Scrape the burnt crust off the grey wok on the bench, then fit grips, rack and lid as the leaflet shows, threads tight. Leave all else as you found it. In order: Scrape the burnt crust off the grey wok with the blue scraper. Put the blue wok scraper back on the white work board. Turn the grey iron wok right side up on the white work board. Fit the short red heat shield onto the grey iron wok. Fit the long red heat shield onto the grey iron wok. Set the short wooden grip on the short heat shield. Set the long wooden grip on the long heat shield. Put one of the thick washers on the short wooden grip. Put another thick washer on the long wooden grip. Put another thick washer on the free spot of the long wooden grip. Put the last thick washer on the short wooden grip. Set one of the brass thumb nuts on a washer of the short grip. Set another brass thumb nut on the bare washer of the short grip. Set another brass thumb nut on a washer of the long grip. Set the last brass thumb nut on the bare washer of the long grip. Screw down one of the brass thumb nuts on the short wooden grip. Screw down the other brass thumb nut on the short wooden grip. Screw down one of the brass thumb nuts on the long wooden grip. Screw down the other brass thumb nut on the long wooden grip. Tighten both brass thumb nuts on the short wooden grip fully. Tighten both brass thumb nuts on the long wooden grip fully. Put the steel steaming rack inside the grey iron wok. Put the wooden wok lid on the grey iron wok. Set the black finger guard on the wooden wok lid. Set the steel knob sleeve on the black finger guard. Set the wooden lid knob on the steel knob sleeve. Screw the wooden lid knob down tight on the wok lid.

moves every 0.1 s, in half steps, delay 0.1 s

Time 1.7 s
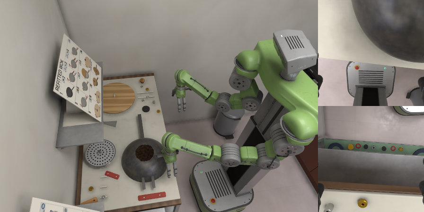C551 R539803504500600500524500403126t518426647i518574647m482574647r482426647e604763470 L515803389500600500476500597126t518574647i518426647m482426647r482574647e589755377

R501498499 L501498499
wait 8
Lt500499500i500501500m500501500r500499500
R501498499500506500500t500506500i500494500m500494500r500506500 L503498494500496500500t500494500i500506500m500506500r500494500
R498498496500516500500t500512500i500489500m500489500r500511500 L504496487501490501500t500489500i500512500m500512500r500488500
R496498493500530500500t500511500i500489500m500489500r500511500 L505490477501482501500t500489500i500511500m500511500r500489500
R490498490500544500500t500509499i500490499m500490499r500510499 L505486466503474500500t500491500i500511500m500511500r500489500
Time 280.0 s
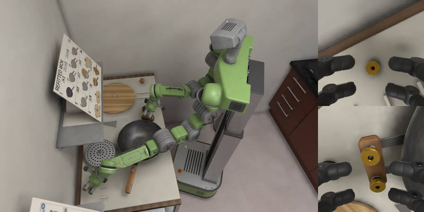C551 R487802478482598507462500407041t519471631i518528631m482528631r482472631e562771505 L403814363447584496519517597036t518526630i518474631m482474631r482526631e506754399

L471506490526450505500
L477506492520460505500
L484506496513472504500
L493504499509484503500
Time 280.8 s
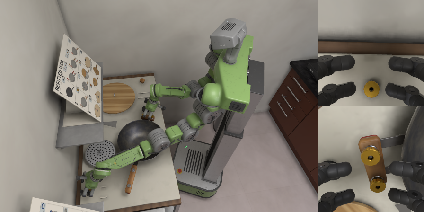C551 R487802478482598507462500407041t519471631i518528631m482528631r482472631e562771505 L397816361446584493487500599036t518526630i518474631m482474631r482526631e500751397

hold
hold
L503496503
hold
hold
L504496501
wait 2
L506504503
L507512504
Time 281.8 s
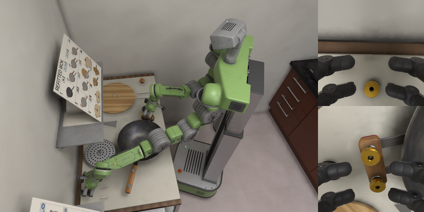C551 R487802478482598507462500407041t519471631i518528631m482528631r482472631e562771505 L397816361446584493487500599036t518526630i518474631m482474631r482526631e501751397

L509524505
L509532505
L509532505
L507526504
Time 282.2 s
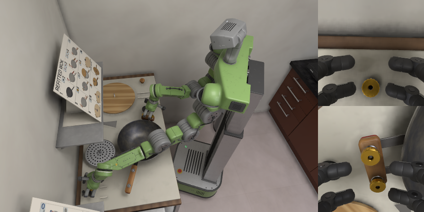C551 R487802478482598507462500407041t519471631i518528631m482528631r482472631e562771505 L398822362446584493487500599036t518526630i518474631m482474631r482526631e501754398

L506520503
L504514501
L501508501
L501504501
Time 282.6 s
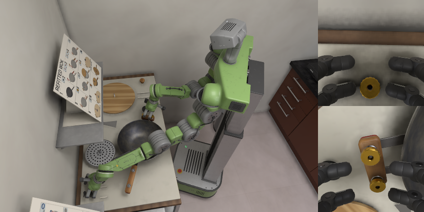C551 R487802478482598507462500407041t519471631i518528631m482528631r482472631e562771505 L398826362446584493487500599036t518526630i518474631m482474631r482526631e501756398

hold
Lm500499500
hold
Lt500497500i500503500m500503500r500497500
Lt500492500i500509499m500509500r500492500
Lt500496500i500503499m500503500r500497500
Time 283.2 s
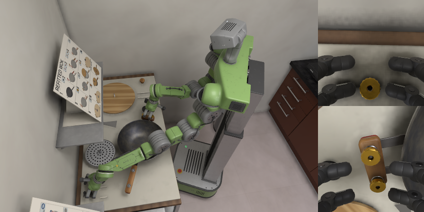C551 R487802478482598507462500407041t519471631i518528631m482528631r482472631e562771505 L398826362446584493487500599033t518525630i518476631m482475630r482525630e501756398

Lt500498499i500504498m500503499r500496499
Lt500496498i500507497m500507497r500492497
Lt500493497i500511495m500511495r500488495
Li500510496m500510496
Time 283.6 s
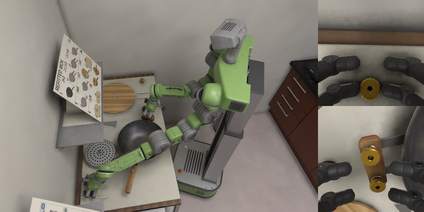C551 R487802478482598507462500407041t519471631i518528631m482528631r482472631e562771505 L398826362446584493487500599022t518520629i518482629m482480629r482519629e501756398

Lt500495498i500507497m500511496r500490496
Li500504499r500490496
Lt500498500i500502500
hold
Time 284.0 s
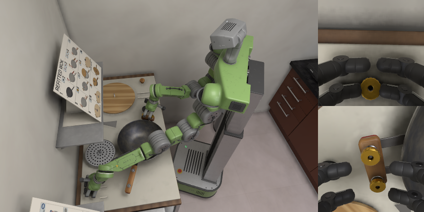C551 R487802478482598507462500407041t519471631i518528631m482528631r482472631e562771505 L398827362446584493487500599005t518513627i518492625m482483629r482517629e501756398

Li500500501
hold
hold
Lt500501500m500509496r500491496
Li500499501m500509497r500491497
Lm500508497r500492497
hold
Li500499500
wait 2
Li500501499m500509496r500491496
L503494500e500506500
L504486501e504510501
L509478503500502500500r500490496e510512504
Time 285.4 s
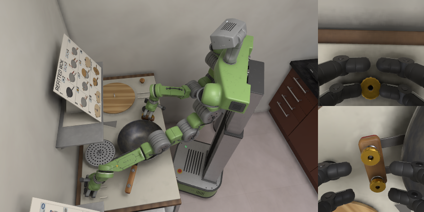C551 R487802478482598507462500407041t519471631i518528631m482528631r482472631e562771505 L398826362446584493487500599005t518513627i518492626m482483629r482517629e501756398

Re497498500 L526468508500508500500e526524508
L546462513500514500500e543530510
L571456520500524500500e563532512
L591456525500532500500r500491496
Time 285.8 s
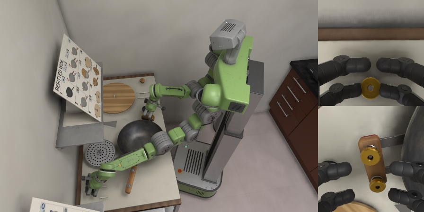C551 R487802478482598507462500407041t519471631i518528631m482528631r482472631e562771505 L403821363445584495492500600005t518513627i518492626m482483629r482517629e507761399

L607458529500536500500
L613458532500538500500
L614458533501540499500
L614458533501542499500
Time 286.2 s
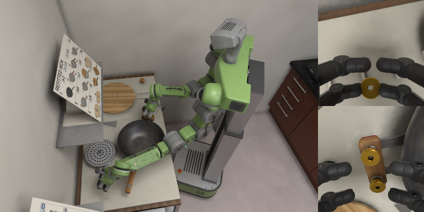C551 R487802478482598507462500407041t519471631i518528631m482528631r482472631e562770505 L425811370445583509518501598005t518513627i518492626m482483629r482517629e528766404

Re499498499 L614458533501542499500e561518514
L614460533501540499500
L610462532501538499500
L599464529501536499500
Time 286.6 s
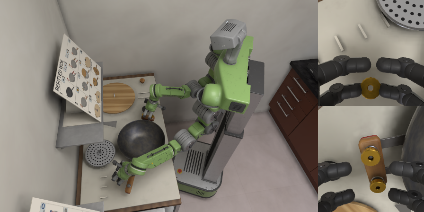C551 R487802478482598507462500407041t519471631i518528631m482528631r482472631e562770505 L448803377450583523544501590005t518513627i518492626m482483629r482517629e541768409

L580476523503530497500
L556486517503522497500
L533494509
L514500505501506499500
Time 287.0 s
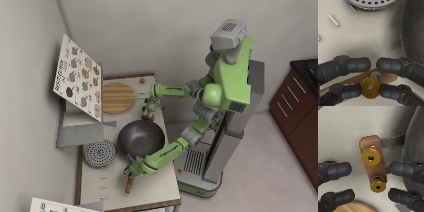C551 R487802478482598507462500407041t519471631i518528631m482528631r482472631e562770505 L462799382455583532559501580005t518513627i518492626m482483629r482517629e546768411

hold
hold
hold
Re500498500 L500500503e496510499
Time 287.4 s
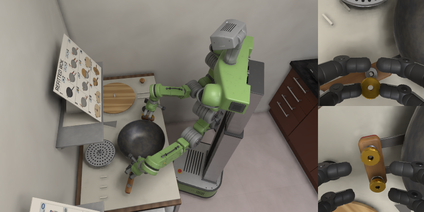C551 R487802478482598507462500407041t519471631i518528631m482528631r482472631e562770505 L463799382456583533561500580005t518513627i518492626m482483629r482517629e546768411

Re500496500 L497504506e496516499
L493510510
L491514513
L491516513
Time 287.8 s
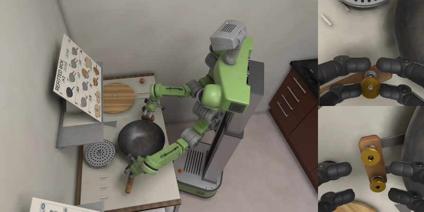C551 R487802478482598507462500407041t519471631i518528631m482528631r482472631e562770505 L462801383456583533561500580005t518513627i518492626m482483629r482517629e545770411

L493514510
L497508506
L500504503
L501502501
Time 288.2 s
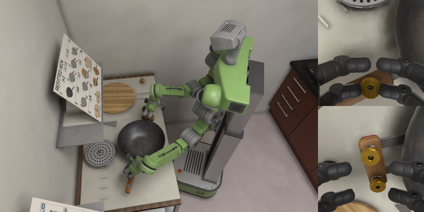C551 R487802478482598507462500407041t519471631i518528631m482528631r482472631e562770505 L460804385456583534561500580005t518513627i518492626m482483629r482517629e545772411

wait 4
L501498501
L501500501
L501502501
L501504501
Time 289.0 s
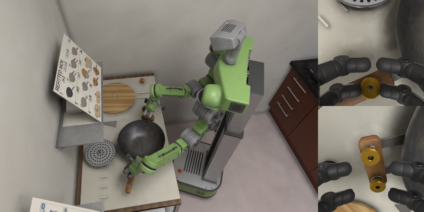C551 R487802478482598507462500407041t519471631i518528631m482528631r482472631e562770505 L460804385456583534561500580005t518513627i518492626m482483629r482517629e545772411

L501504501
L503506503
L503506503
hold
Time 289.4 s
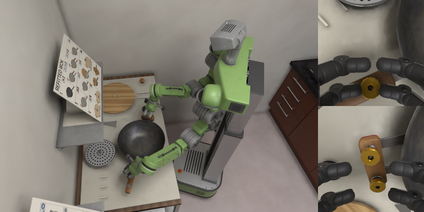C551 R487802478482598507462500407041t519471631i518528631m482528631r482472631e562770505 L460806385456583533561500580005t518513627i518492626m482483629r482517629e545773411

hold
hold
hold
Lt500501501i500498501m500507497r500493497
Lt500507502i500491503m500500499r500500499
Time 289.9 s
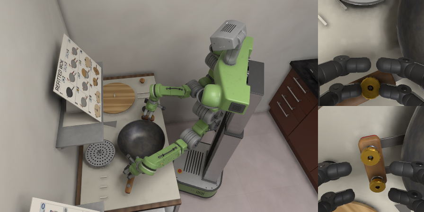C551 R487802478482598507462500407041t519471631i518528631m482528631r482472631e562770505 L460806385456583534561500580006t518513627i518492626m482482629r482517629e545773412

Lt500513504i500483505m500492501r500508501
Lt500514504i500482504m500490501r500511501
L503498500m500490501r500510501
Lm500495501
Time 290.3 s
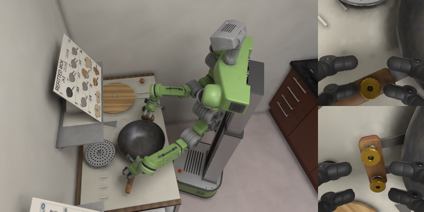C551 R487802478482598507462500407041t519471631i518528631m482528631r482472631e562770505 L460806385456583533561500580038t518528632i518474630m482473630r482527630e545773412

Lr500502500
Lt500500499
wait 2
L503496503
L501494501
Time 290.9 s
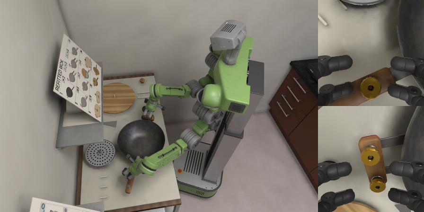C551 R487802478482598507462500407041t519471631i518528631m482528631r482472631e562770505 L460806385456583534561500580041t518529631i518472631m482471631r482529630e545773411

L501486501
L501476501
L504472501
L504472501
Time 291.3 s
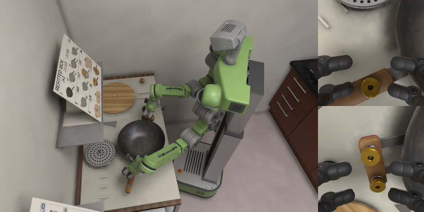C551 R487802478482598507462500407041t519471631i518528631m482528631r482472631e562770505 L460802385456583533561500580041t518529631i518472631m482471631r482529630e544771411

L503480503
L501488501
hold
hold
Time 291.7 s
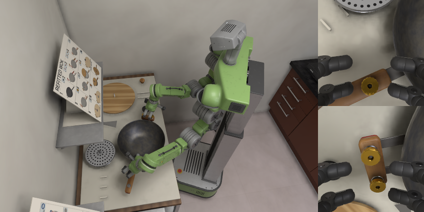C551 R487802478482598507462500407041t519471631i518528631m482528631r482472631e562770505 L460800385456583534561500580041t518529631i518472631m482471631r482529631e544770411

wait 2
L496496510t500497500i500502500m500503500r500497500
L484494520500498500500t500497499i500503499m500504499r500497499
L465488541499496499500t500498500i500502500m500502500r500498500
L448484558499494499500t500498499i500503499m500504499r500497499
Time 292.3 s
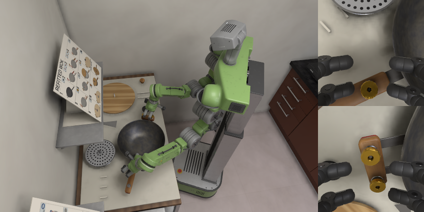C551 R487802478482598507462500407041t519471631i518528631m482528631r482472631e562770505 L457800387456584533560500580037t518526631i518473630m482474630r482526630e543770412

L432482576499492501500t500496498i500507497m500507497r500493497
L422484586500492503500t501500500i500500501m500499500r500500501
L418494590500492500500t500502501m500497501
L418506590500490500500t500502501
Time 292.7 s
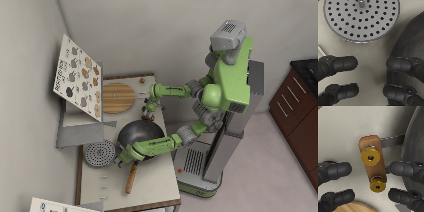C551 R487802478482598507462500407041t519471631i518528631m482528631r482472631e563770505 L442797402455584530556500583032t519525630i518476630m482477629r482523630e536769415

L418522588500490503500
L419532586500490503500i500499500r500501500
L421540587500492503500
L421542587500492503500
